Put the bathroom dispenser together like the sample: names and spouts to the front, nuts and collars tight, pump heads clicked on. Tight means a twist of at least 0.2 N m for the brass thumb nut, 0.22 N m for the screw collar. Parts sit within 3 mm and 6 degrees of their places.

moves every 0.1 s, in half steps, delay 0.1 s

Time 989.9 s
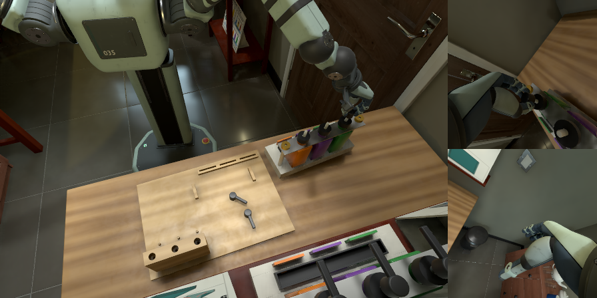C558 R345570323500600500477500403081t513490603i518589604m503590605r489590602e329537406 L587633364500600500402500480015t513475604i520447605m505447605r492464547e516547396

Lt503479492i498512496m500509496
Lt503478492m500509496
L499506502i498513496m500510496
L499510502
L499514502t502478492
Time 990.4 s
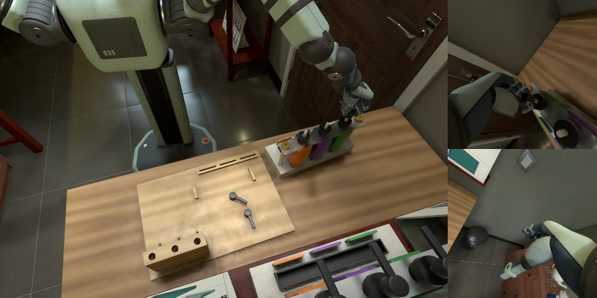C558 R345570323500600500477500403081t513490603i518589604m503590605r489590602e329537406 L587634364500600500402500480014t513474604i520447605m505448605r492464547e516547396

L499516502
L499520502
L499522502
hold
L499512504
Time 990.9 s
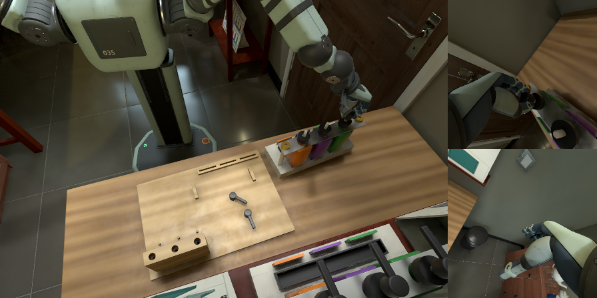C558 R345570323500600500477500403081t513490603i518589604m503590605r489590602e329537406 L587636364500600499402500480013t512474604i521448605m505449605r492464547e517549395

L499502504
L499496504
L499496504502500501500
Lt504478492
Lt503484495i498509497m500506497
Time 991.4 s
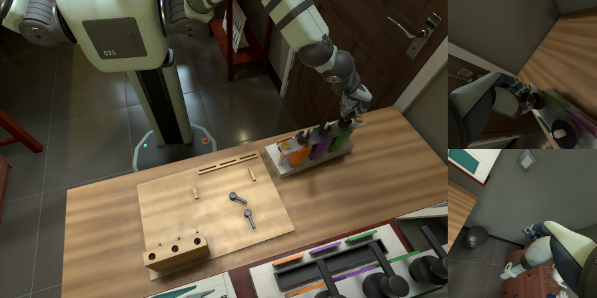C558 R345570322500600500477500403081t513490603i518589604m503590605r489590602e329537406 L587636364500600500402500480014t512474604i521448605m505448605r492464547e516548395

Lt503485495
hold
L499498502500496500500
L499496502500490500500
L499494502500488500500
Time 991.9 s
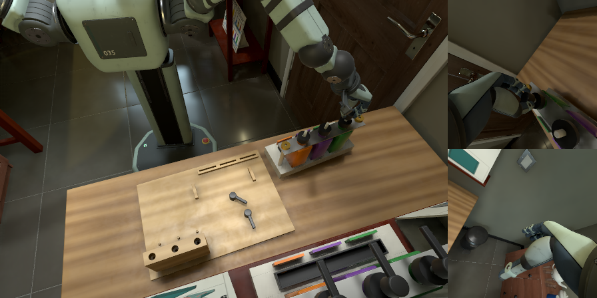C558 R345570323500600500477500403081t513490603i518589604m503590605r489590602e329537406 L587636364500600500402500478014t513474604i521447606m505448605r492464547e516548395

L499494502500488500500t502488497i498507498m500505498
L499496502t501496499i499502499m500502499
L497500501t501500500i500499500m499500500
Lt501500500m500499500
L499500504t501500500i500499500
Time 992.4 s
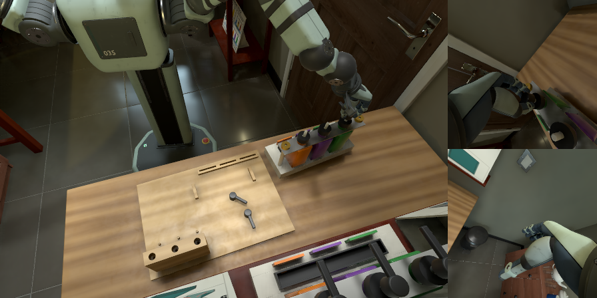C558 R345570323500600500477500403081t513490603i518589604m503590605r489590602e329537406 L587635364499600500404500472017t512476604i521446606m505447605r492464547e516549393

Lt501501500i500499500m500499500
Lt501503500i500497500m500497500
Lt500507500i500492500m500494500r500501502
Lt500507500i499493500m500493500r500501504
Lt500504500i499496500r500501504
Lr500501505
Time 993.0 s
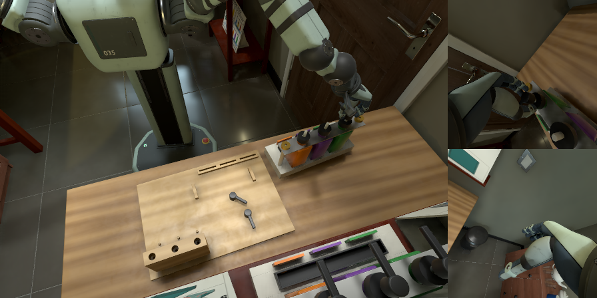C558 R345570322500600500477500403081t513490603i518589604m503590605r489590602e329537406 L587636364499600500404500472032t513483604i520438606m505439605r492465550e516549393

Lr500501504
Lr500501504
Lr500500502
hold
hold
L496480499
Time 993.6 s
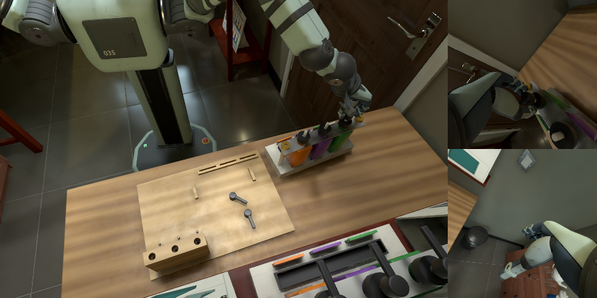C558 R345570322500600500477500403081t513490603i518589604m503590605r489590602e329537406 L587636364499600500404500472032t513483604i520438606m505438605r492466555e516549393

L488462493t500502500i500499500m500499500
L468456477499498497500t500503500i500497500m500497500
L444462461
L425484445500498500500
L415504437
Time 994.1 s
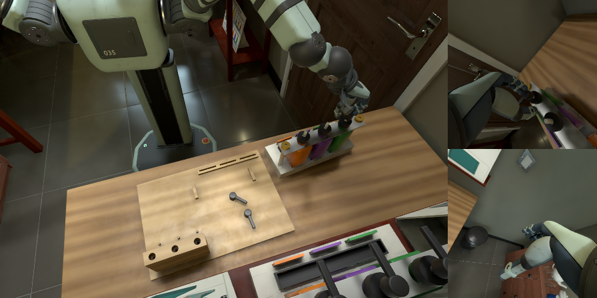C558 R345570323500600500477500403081t513490603i518589604m503590605r489590602e329537406 L577628356500600500404500471038t513486604i520435606m505435605r492466555e508545391

L412518434
L412520434
L413522437500498500500
L413526437
L415536437
